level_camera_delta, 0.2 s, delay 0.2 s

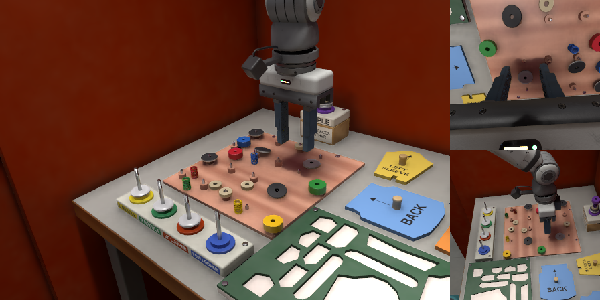R 92 300 616, -1 100 0, -71 0 71, 41. Base. Camera 368, -4 45 89, 100 9 0

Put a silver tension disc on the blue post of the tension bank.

R533525528500501499500 B500500500
